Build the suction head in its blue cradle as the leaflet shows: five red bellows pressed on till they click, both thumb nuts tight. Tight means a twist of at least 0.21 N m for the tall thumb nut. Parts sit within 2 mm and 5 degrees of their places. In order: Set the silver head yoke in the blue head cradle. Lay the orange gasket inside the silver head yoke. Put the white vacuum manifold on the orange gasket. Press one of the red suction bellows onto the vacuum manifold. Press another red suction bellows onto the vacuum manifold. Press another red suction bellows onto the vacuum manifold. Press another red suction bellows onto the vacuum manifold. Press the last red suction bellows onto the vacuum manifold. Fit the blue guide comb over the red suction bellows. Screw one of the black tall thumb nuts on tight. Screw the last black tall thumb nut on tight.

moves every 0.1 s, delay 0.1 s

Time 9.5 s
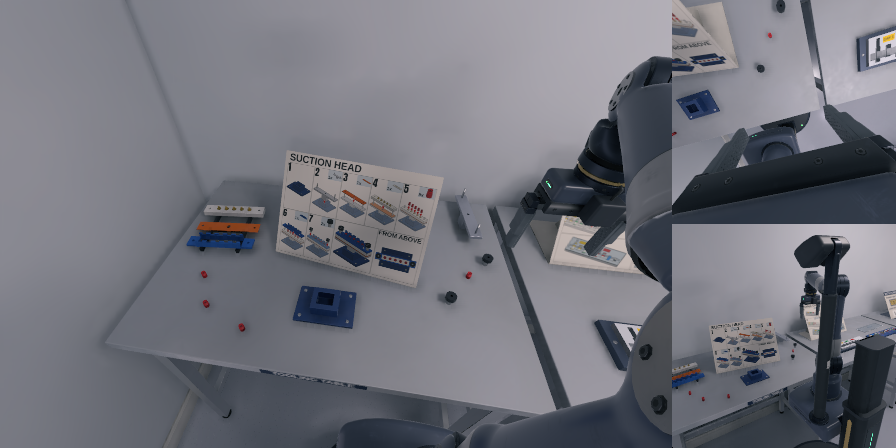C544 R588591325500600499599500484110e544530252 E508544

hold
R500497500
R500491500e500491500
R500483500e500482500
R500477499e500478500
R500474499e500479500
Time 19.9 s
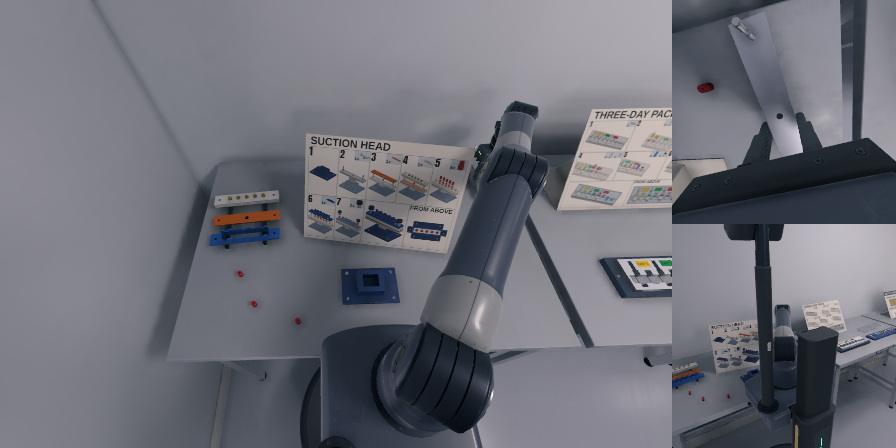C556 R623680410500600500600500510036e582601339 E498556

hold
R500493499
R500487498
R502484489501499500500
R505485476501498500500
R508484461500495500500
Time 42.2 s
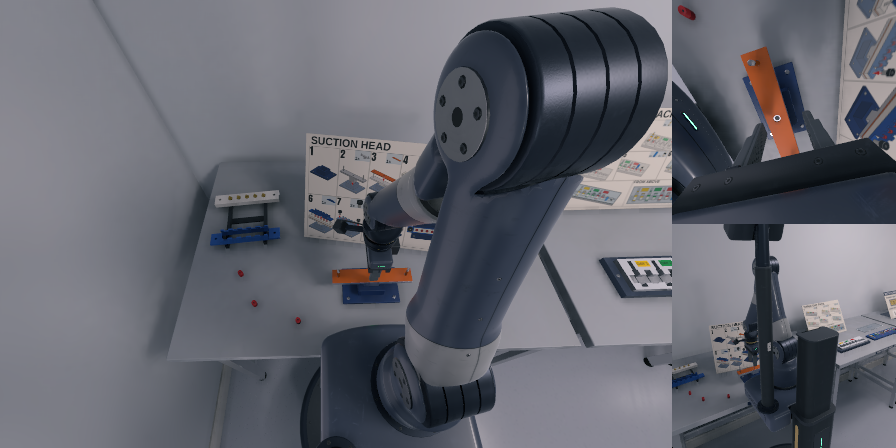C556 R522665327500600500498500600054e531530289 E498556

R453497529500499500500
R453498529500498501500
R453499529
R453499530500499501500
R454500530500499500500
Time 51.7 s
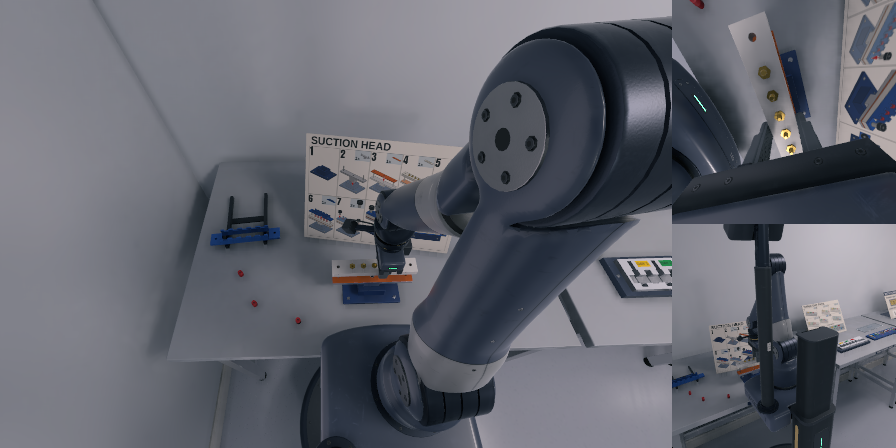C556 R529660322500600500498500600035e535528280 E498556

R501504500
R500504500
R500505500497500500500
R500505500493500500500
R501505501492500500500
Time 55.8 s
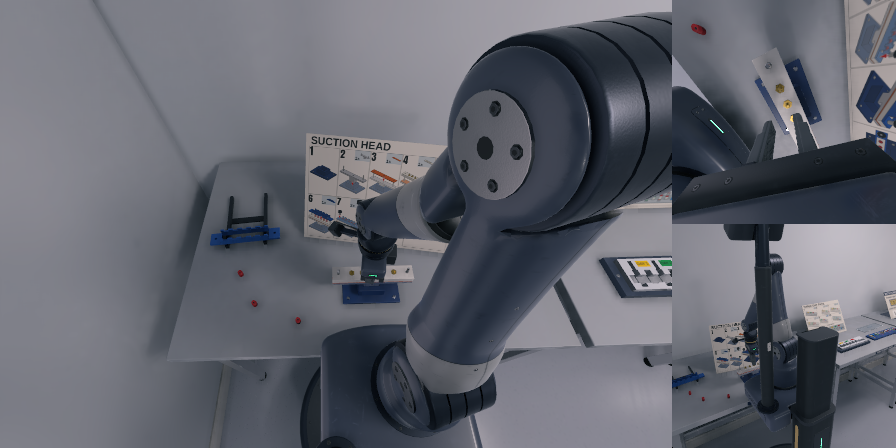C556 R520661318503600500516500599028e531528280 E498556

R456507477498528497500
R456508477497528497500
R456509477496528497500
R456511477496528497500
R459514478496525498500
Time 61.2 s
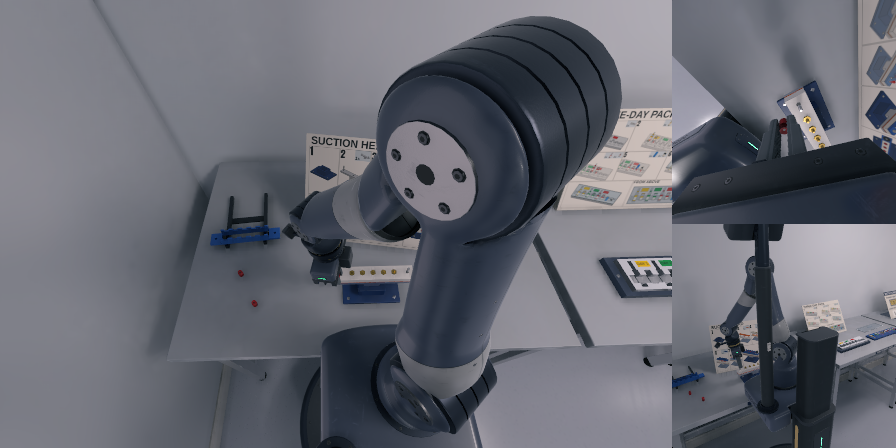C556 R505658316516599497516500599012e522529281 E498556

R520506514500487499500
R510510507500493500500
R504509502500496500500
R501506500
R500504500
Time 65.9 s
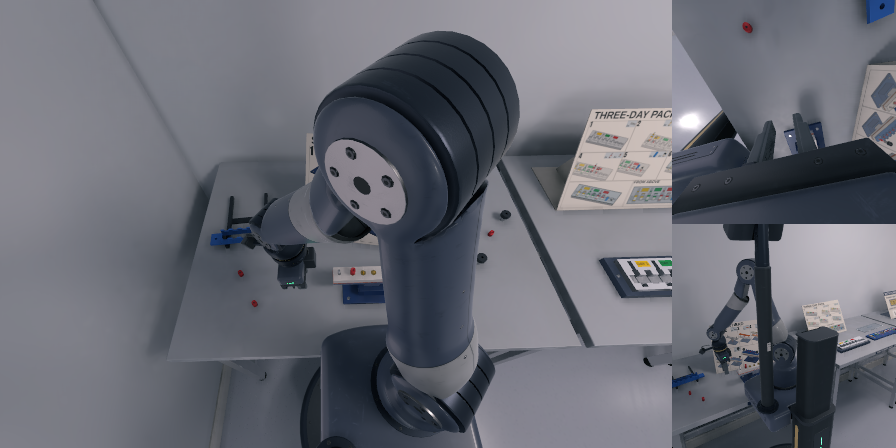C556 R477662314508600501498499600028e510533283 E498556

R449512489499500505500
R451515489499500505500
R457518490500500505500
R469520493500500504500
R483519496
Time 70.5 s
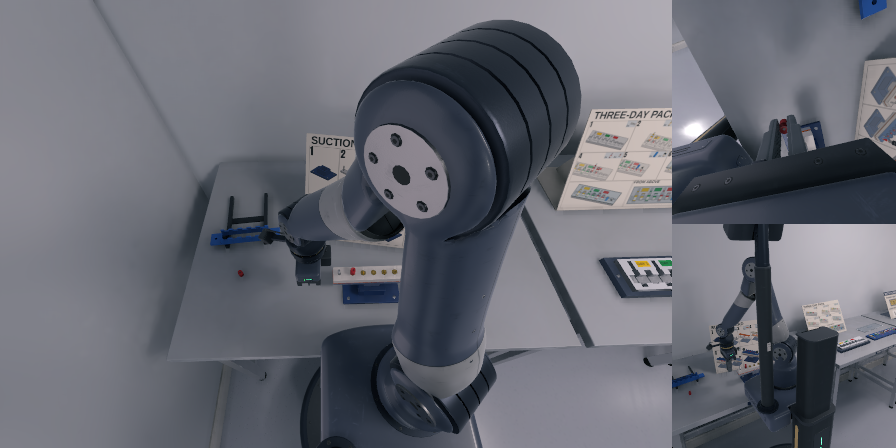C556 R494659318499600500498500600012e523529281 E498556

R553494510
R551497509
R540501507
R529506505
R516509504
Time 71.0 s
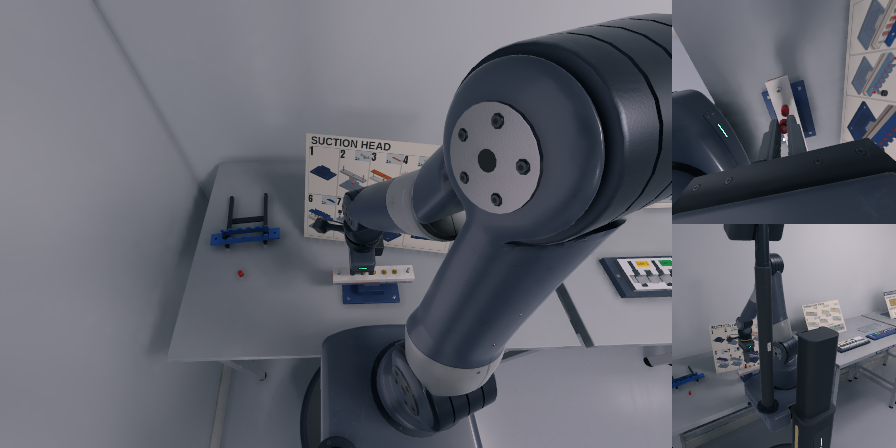C556 R515658321499600500498500600012e531528278 E498556

R506509502
R502507500
R501505500
hold
R500500500
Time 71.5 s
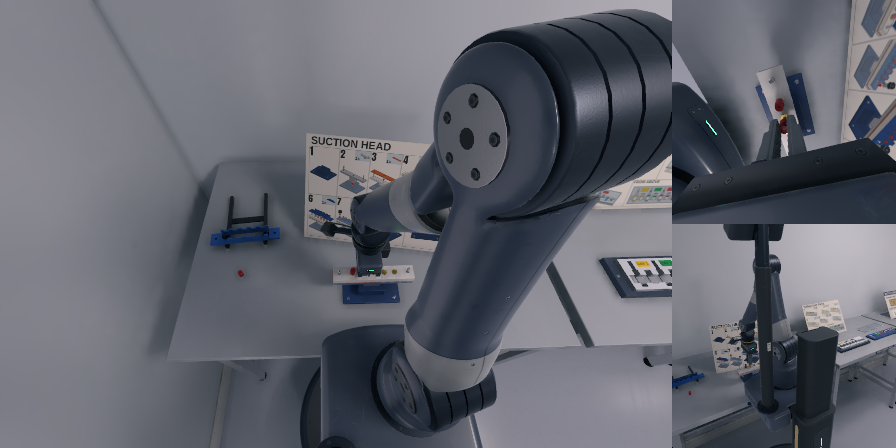C556 R518662322500600500498500600012e531529283 E498556

hold
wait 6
R501501500
R502503500
R502504500
R501504500
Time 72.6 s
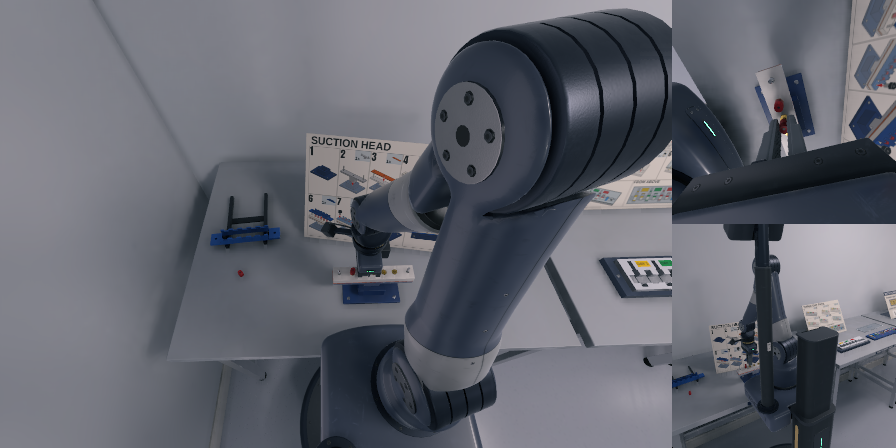C556 R518663322500600500498500600012e531529285 E498556

R500504500
R500504500
R501505500
R501507500
R501508500
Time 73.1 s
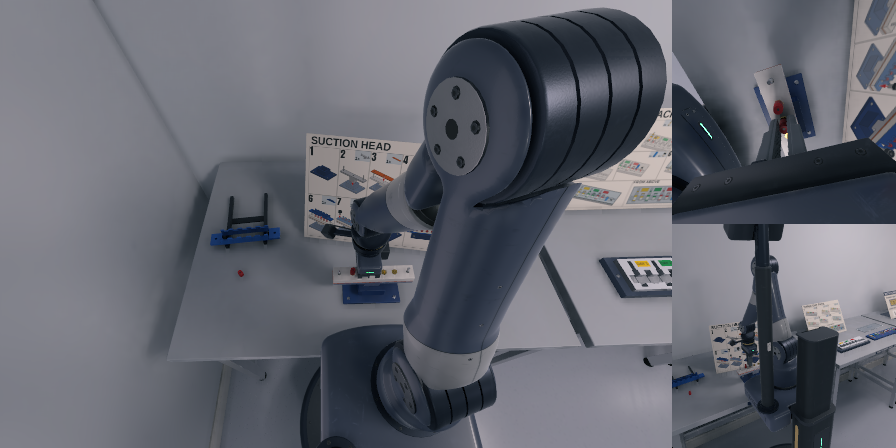C556 R518665322500600500498500600012e530530287 E498556

R501508500
R501506500
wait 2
R501503500
R501501500500500500510
hold
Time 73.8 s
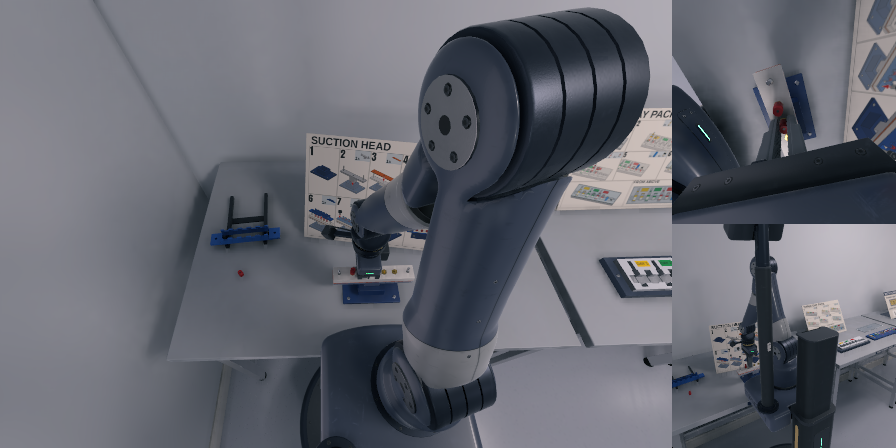C556 R518666322500600500498500600012e530530288 E498556

R501500500
hold
R500499499
hold
hold
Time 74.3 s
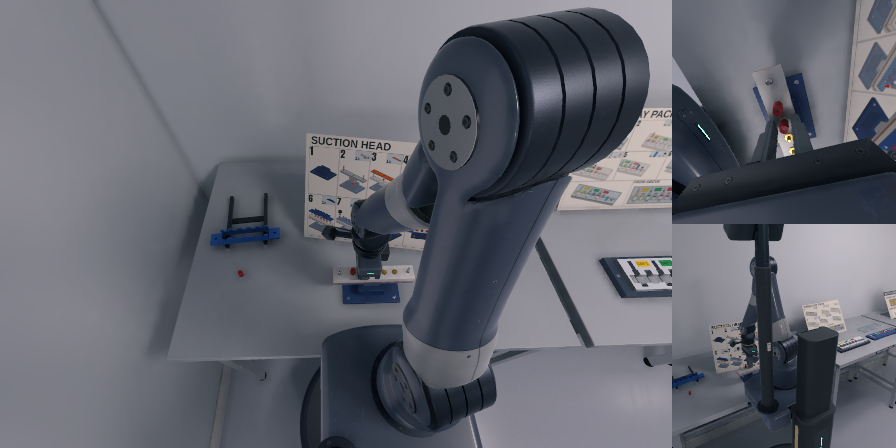C556 R518666322500600500498500600022e529530288 E498556

hold
R501497500
R501493500
R501490500
R499487500500500500506
R494485500
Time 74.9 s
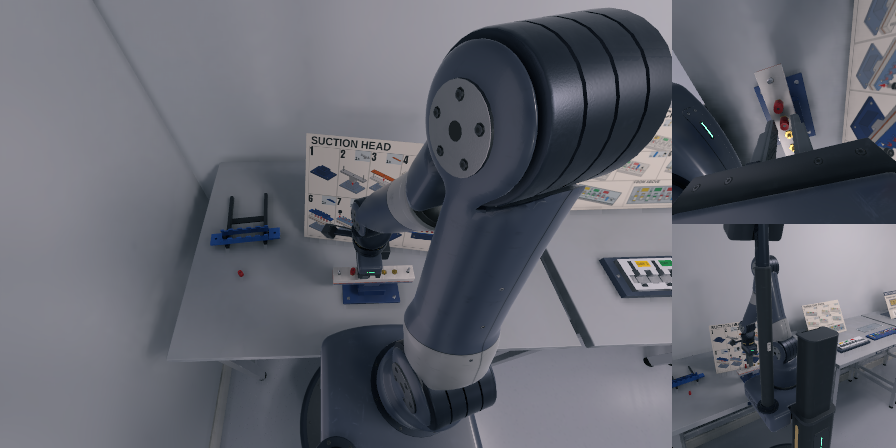C556 R518663322500600500498500600022e531529283 E498556

R486485501
R472490502
R458495504
R451500505
R449503505
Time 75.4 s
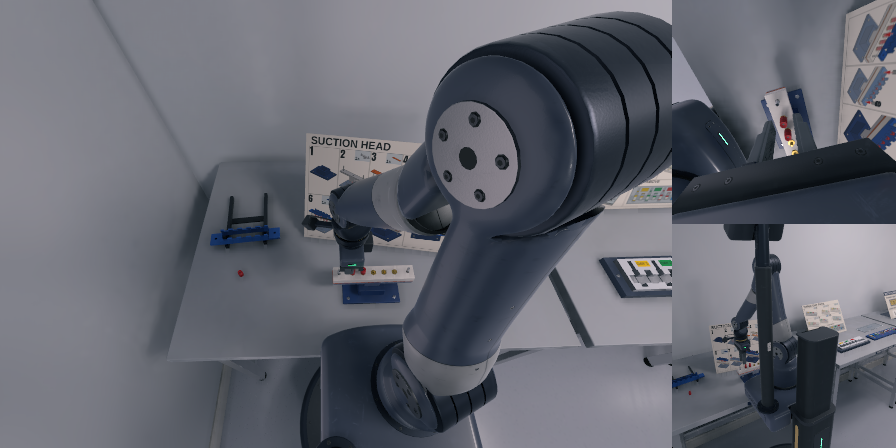C556 R507658323500600500498500600028e528528281 E498556

R449504505
R447505505
R449505505
R449506505
R448507505
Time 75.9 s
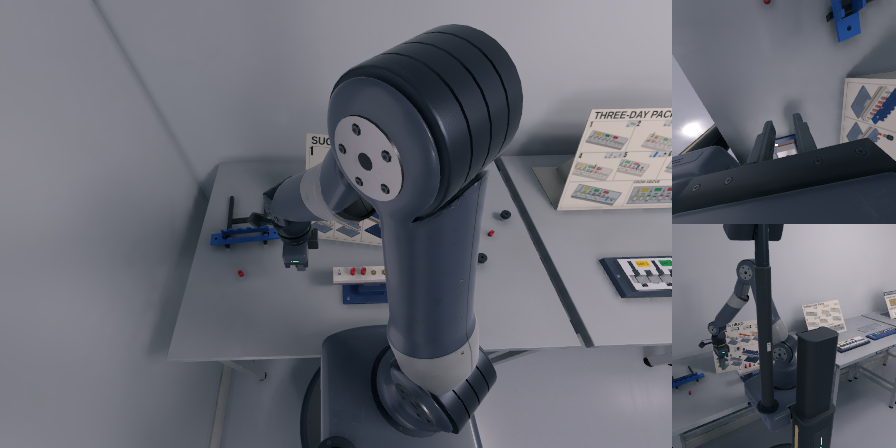C556 R479660326501600500498500600028e513533288 E498556

R449508505
R449509505
R451511505
R455514504
R459518504
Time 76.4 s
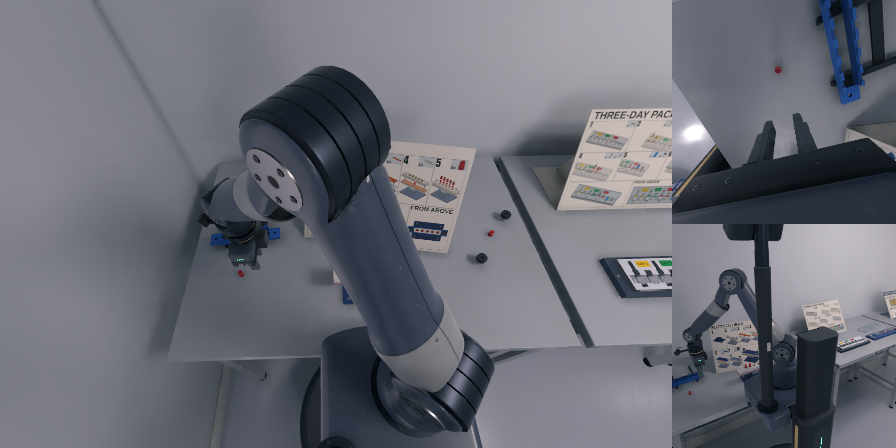C556 R451665330501600500498500600028e496543294 E498556

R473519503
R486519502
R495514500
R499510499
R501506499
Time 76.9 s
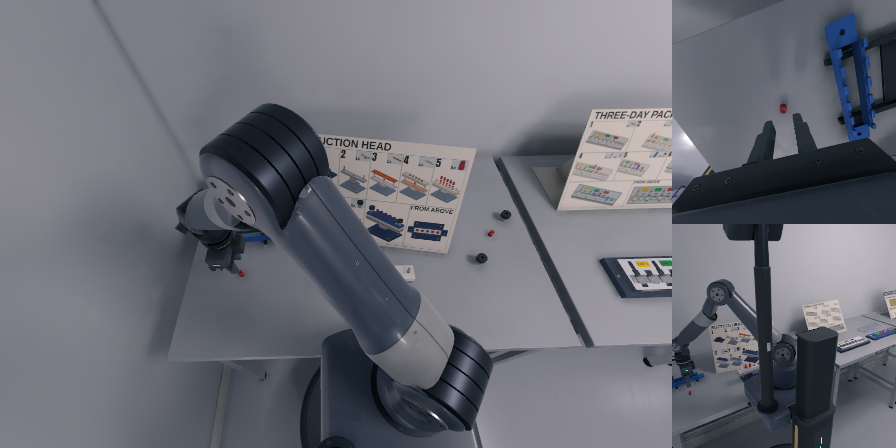C556 R437675331500600500498500600028e484554298 E498556

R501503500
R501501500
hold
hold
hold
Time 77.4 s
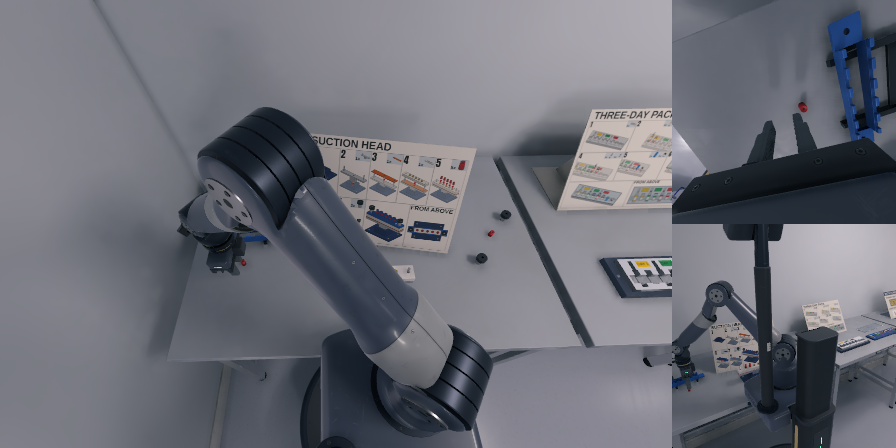C556 R437677331500600500498500600028e484554298 E498556

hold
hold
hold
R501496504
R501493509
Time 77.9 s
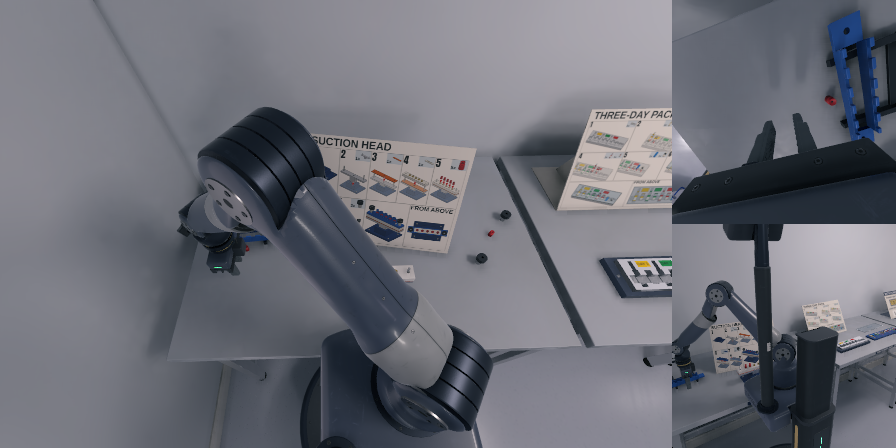C556 R437677331500600500498500600028e484554298 E498556

R501497520
R500503529
R501510532
R500513529
R500515518
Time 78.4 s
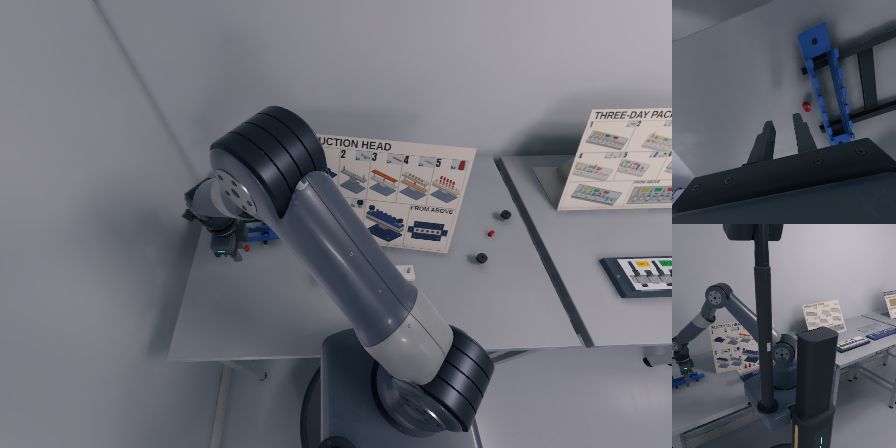C556 R437677343500600500498500600028e484558304 E498556

R501515508
R501514501
R501512500
R500509499
R501512499
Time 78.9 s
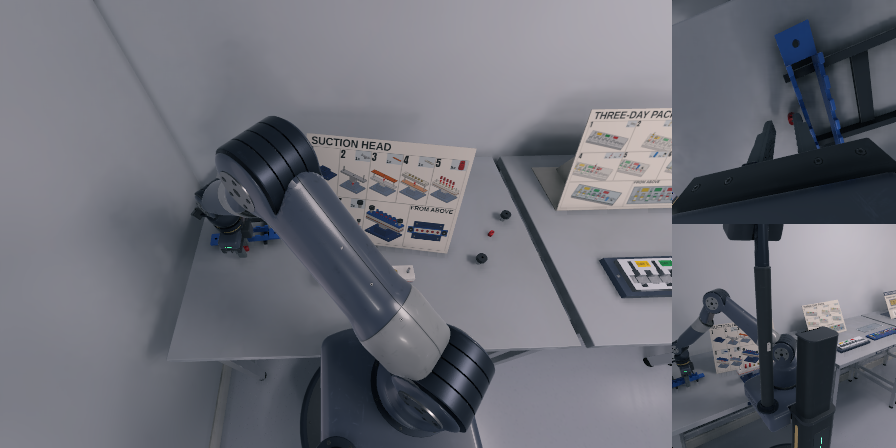C556 R437685348500600500498500600027e482564309 E498556

R501513499
R501514498498500500473
R501514498
hold
hold
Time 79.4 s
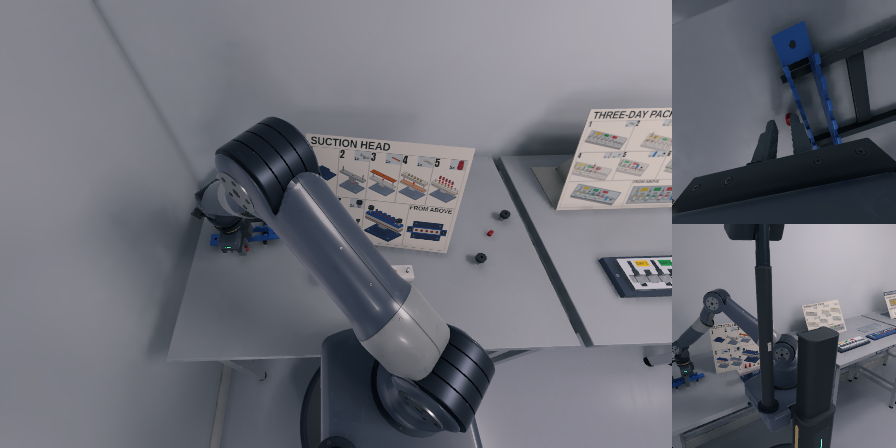C556 R436685350499600502498498600012e481565309 E498556

hold
hold
hold
hold
R501511491
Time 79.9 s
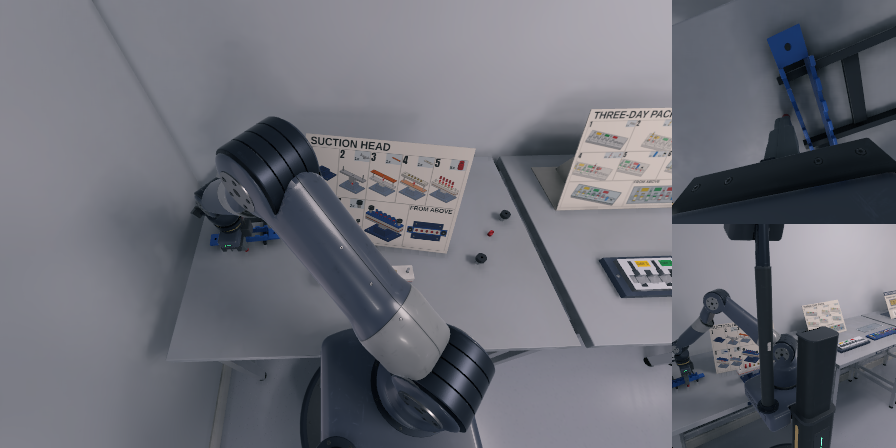C556 R436684350500600503498497600000e481565309 E498556

R501507491497500500528
R502498492
R501489494
R501480498
R502479499
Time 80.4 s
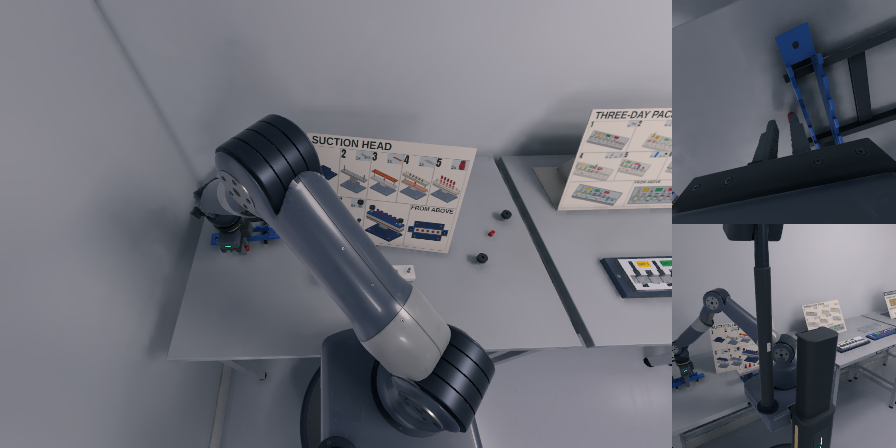C556 R437681348500600501498499600027e484561307 E498556

R501484499
R501491499
R501496499
hold
hold
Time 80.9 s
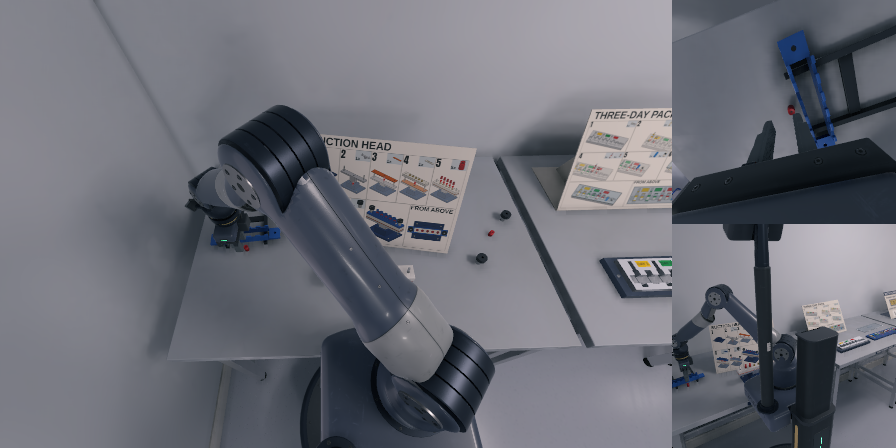C556 R437676348500600500498500600028e485559306 E498556

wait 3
R501498500500494500500
R501497500500485500500
R501495500500474500500
R501494501500465500500
R501495503501459500500
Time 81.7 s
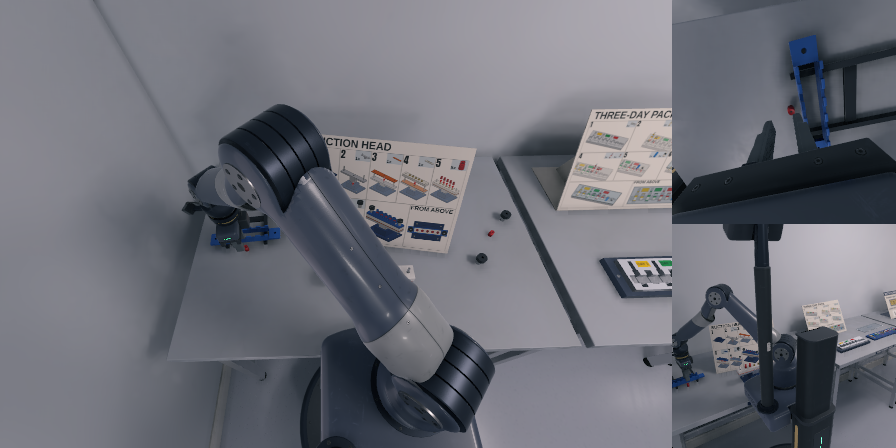C556 R437675348500600500476500597028e485559306 E498556

R501497504501455500500
R501498504500454500500
R501500505500454500500
R502502504500457500500
R502503503501461500500
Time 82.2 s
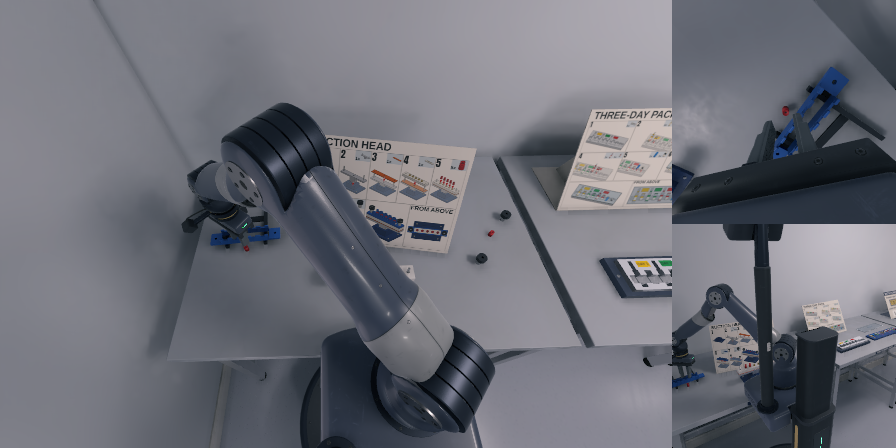C556 R437674350500600500409500541028e486559307 E498556

R501503501501470500500
R500503500500478500500
R500503499500487500500
R501503499500494500500
R501503499500498500500
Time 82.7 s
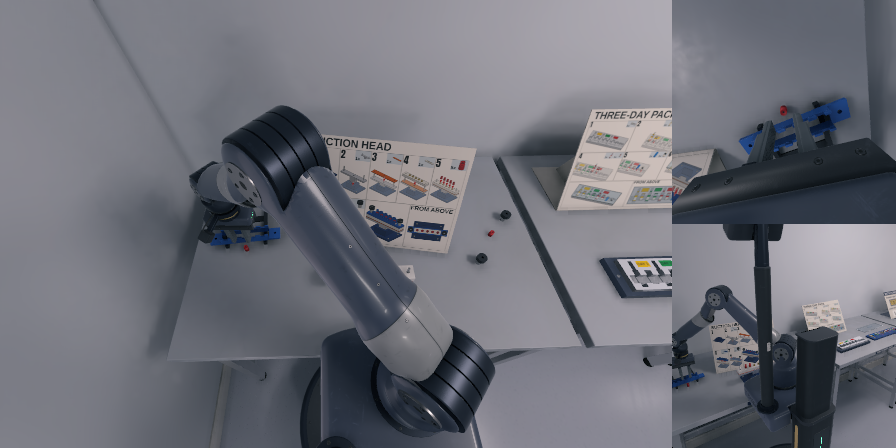C556 R437676351500600500400500499028e485560308 E498556

R501503500
hold
hold
hold
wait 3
R501510499
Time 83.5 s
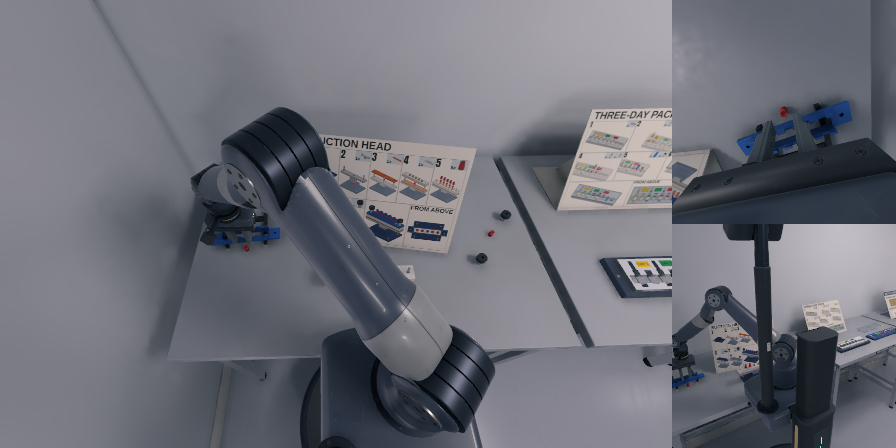C556 R438677351500600500400500498028e485561308 E498556

R501521499
R501524500
R501519500
R501513499
R501508499
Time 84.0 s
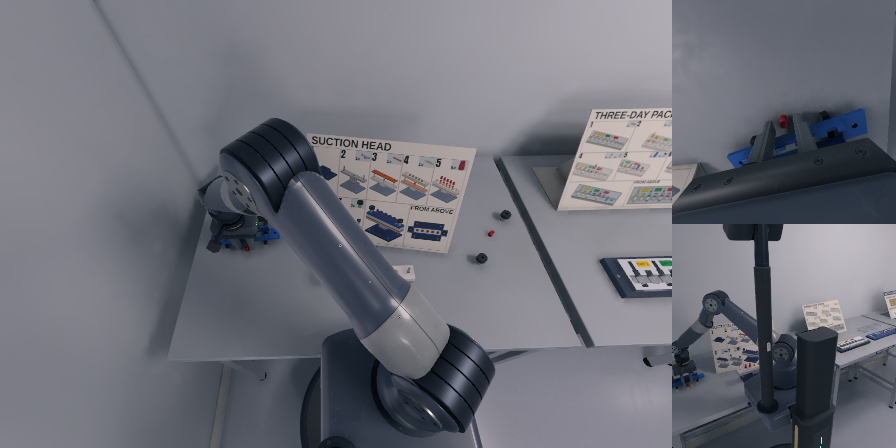C556 R438687351500600500400500498028e481567311 E498556

hold
hold
R501499499500500501472
hold
hold
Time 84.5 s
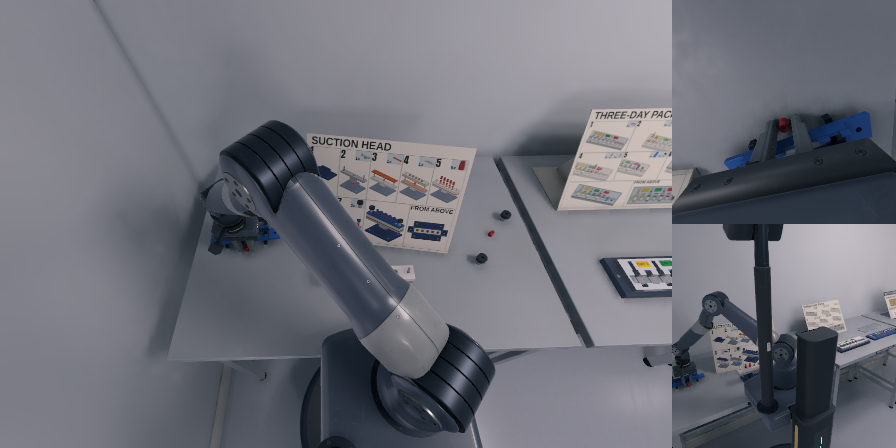C556 R438688351500600500400500498014e481567311 E498556

hold
hold
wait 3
R501493500
R501487500
R502480499500503500500
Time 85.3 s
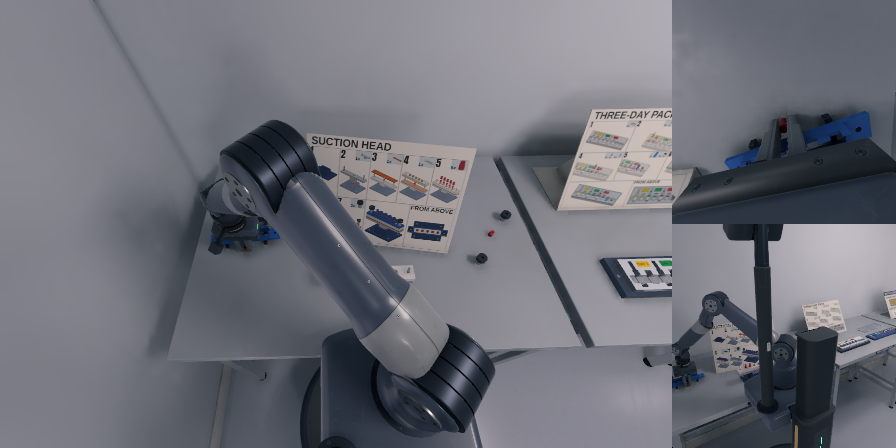C556 R438687351500600500400500498012e482567311 E498556

R505474498500507500500
R516467494500512500500
R527463491500517500500
R538467487500520500500
R545476485500522499500
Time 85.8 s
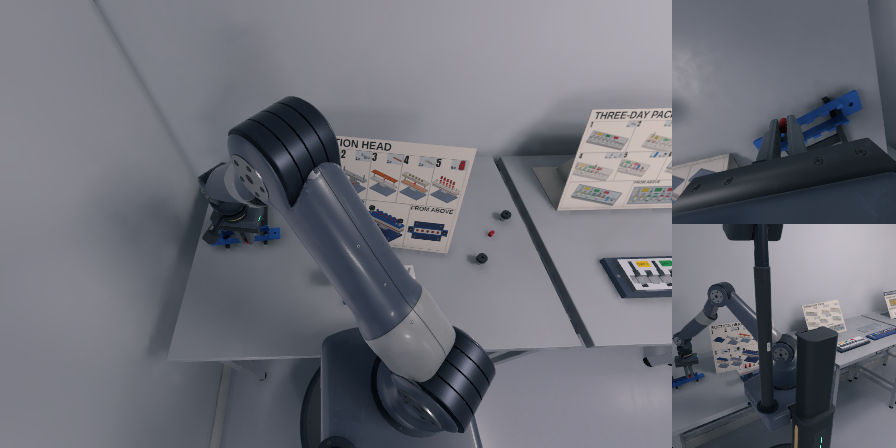C556 R446671348499600500402499519012e493551304 E498556

R549482484499524499500
R551485484499526500500
R551487484500527500500
R552489483500527499500
R551491483499527499500
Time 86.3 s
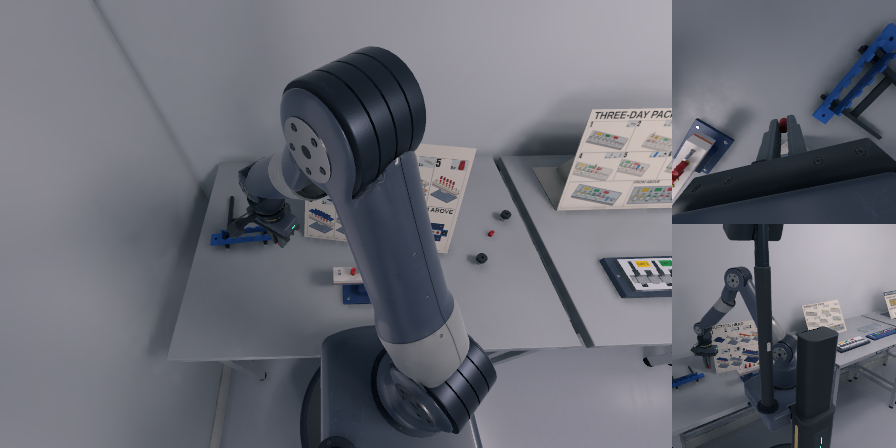C556 R469662340499600500419499558012e507540297 E498556

R552491484499527500500
R553492484500527500500
R552493484500526499500
R552494483500524499500
R552495483500523499500
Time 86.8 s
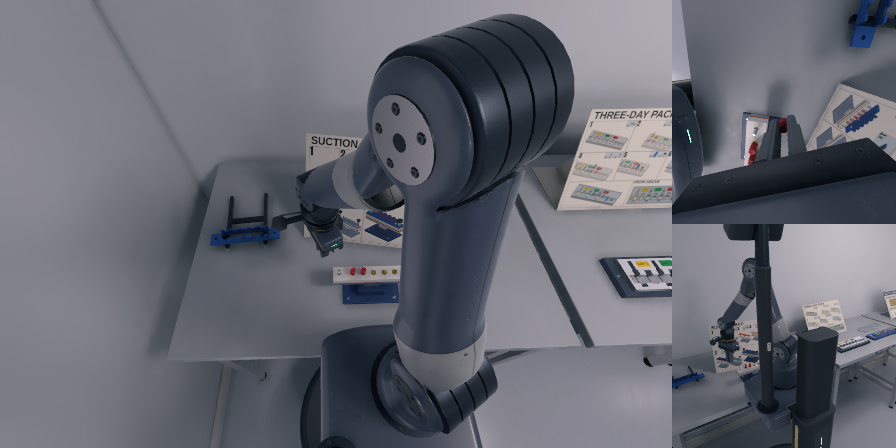C556 R497658331499600500457500590012e523531287 E498556

R550498484500521499500
R547501486500518499500
R538505489500514500500
R526509493500509500500
R513510497500505499500
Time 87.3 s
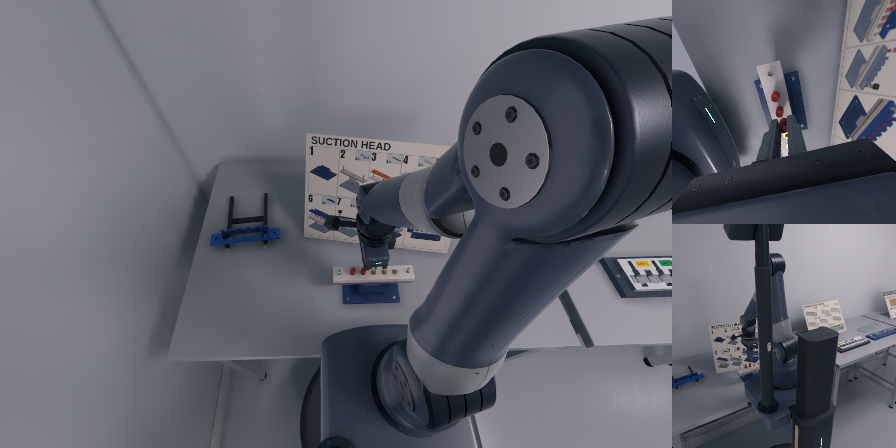C556 R523658323499600500495499600012e534527279 E498556

R505509499
R501507500
R500505500500500500500
hold
hold
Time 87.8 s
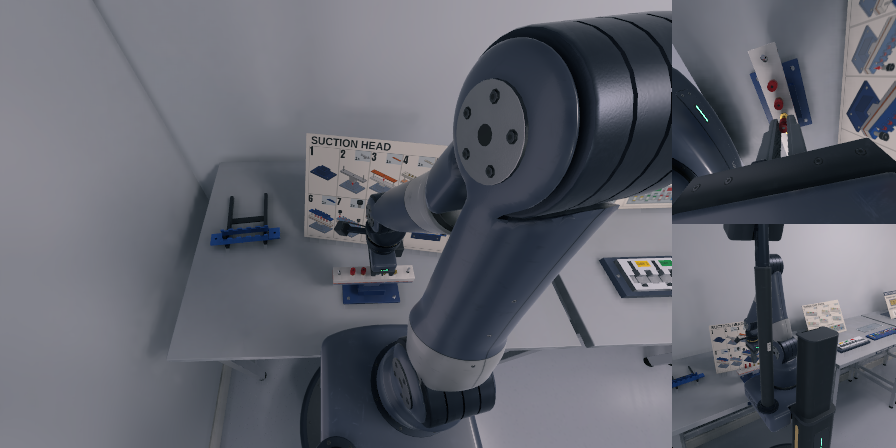C556 R525662322500600500498500600012e534528283 E498556

hold
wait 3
R502501499
R502503499
R501504499
R501504500
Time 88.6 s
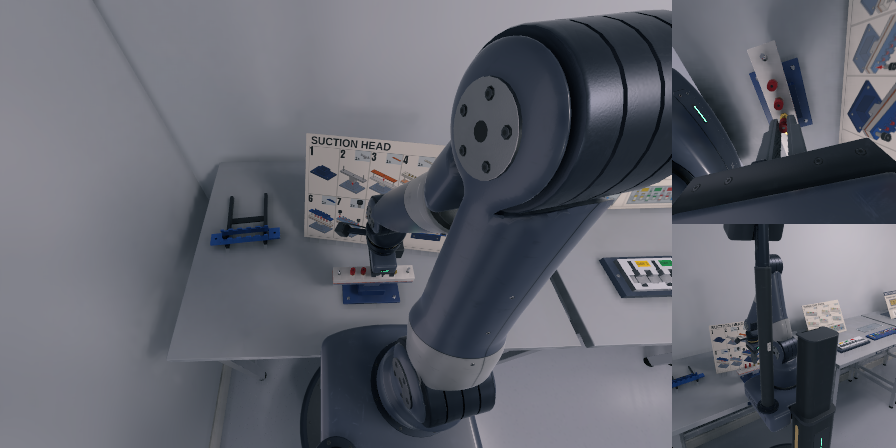C556 R525663322500600500498500600012e533529283 E498556

R501504500
R500504500
R501506499
R501507499
R501508499
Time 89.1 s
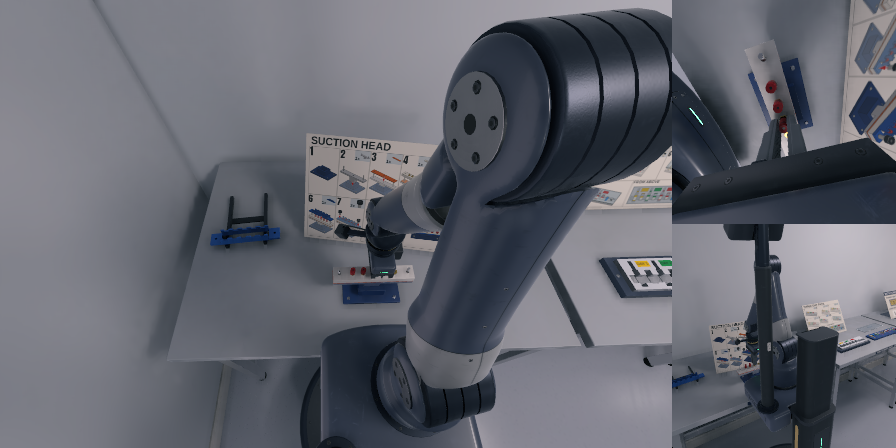C556 R525665322500600501498499600012e533529287 E498556

R501508499
R501506499499500500500
hold
hold
R501503499
R501501499500500500510
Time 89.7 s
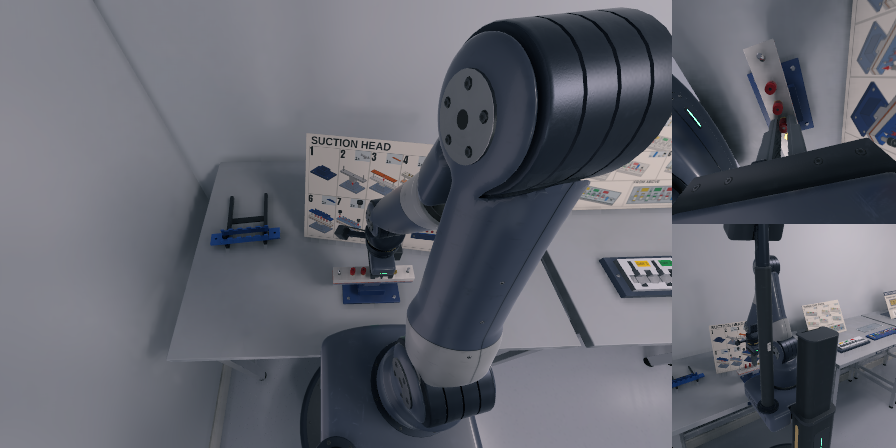C556 R525666322500600500498500600012e533530288 E498556

R501500499
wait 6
R500500500
hold
hold
hold
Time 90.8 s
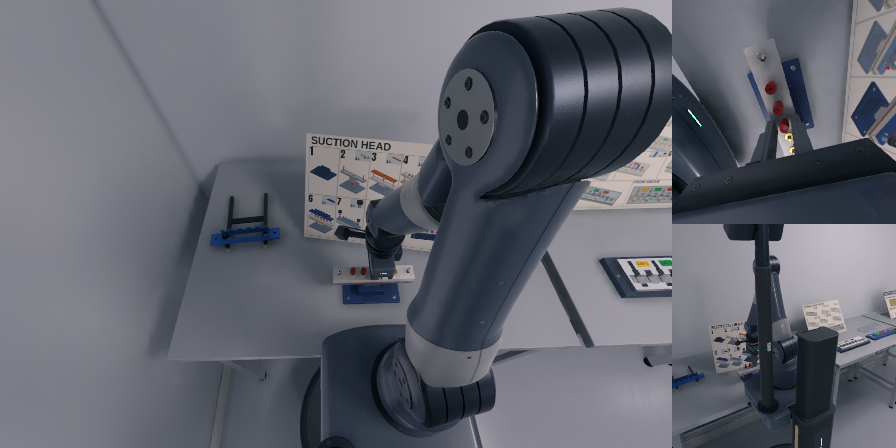C556 R525666322500600500498500600022e533530288 E498556

R500497500
R500494499
R501490499
R502487500500500500506
R508484503
R516484507
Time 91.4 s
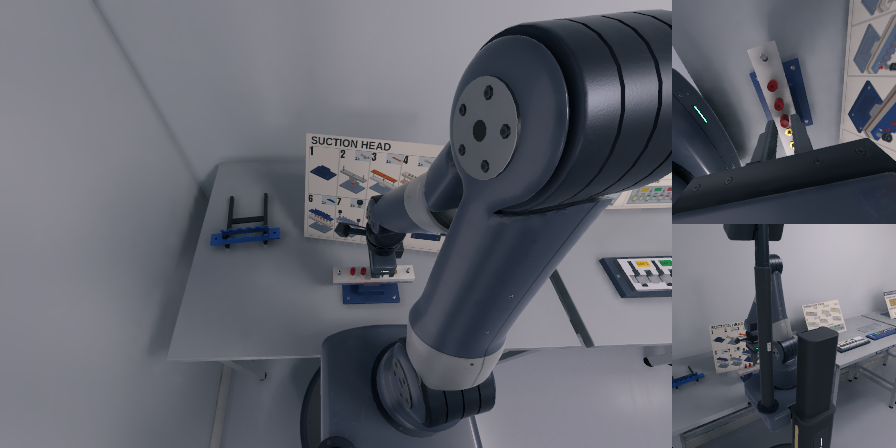C556 R526661322500600500498500600027e535528281 E498556

R531488513
R543494518
R550498521
R552500523
R553502523
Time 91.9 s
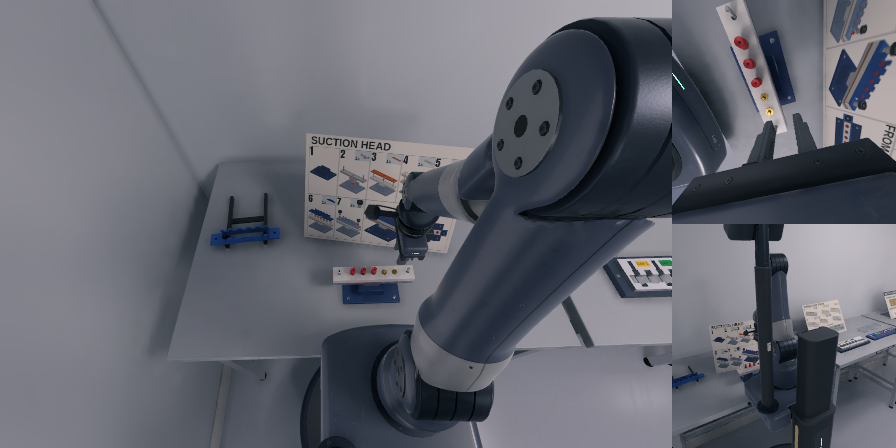C556 R543657329499600500498500600028e540528281 E498556

R552503522
R552503522
R552504522
R552505522
R551505522
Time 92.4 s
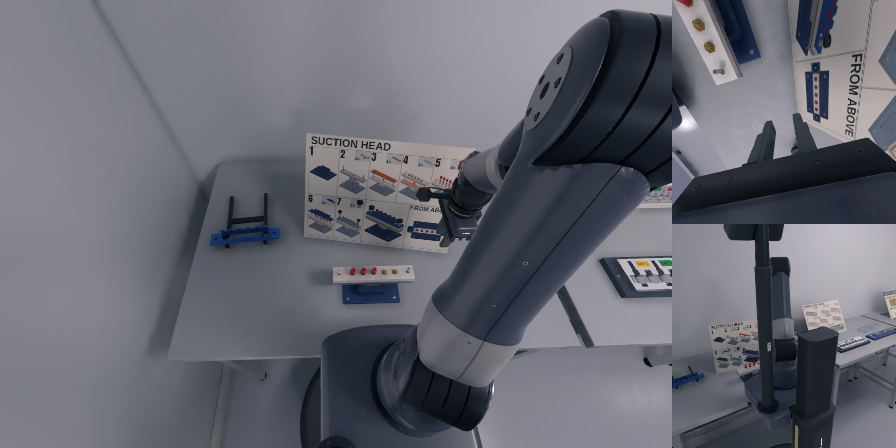C556 R574659342499600500498500600028e554534295 E498556

R551506522
R552508522
R551509522500500499500
R551511522
R549515521
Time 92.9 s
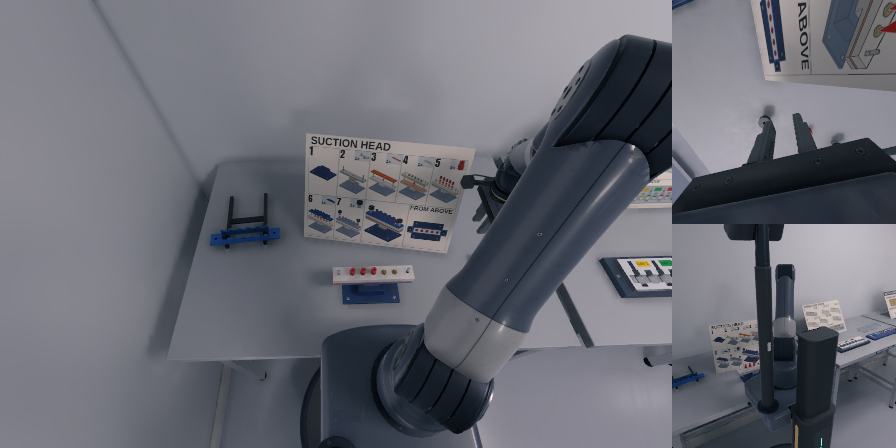C556 R601663354499600500498500600028e570544306 E498556

R544520519
R530522513
R516523507
R506518503
R502512500
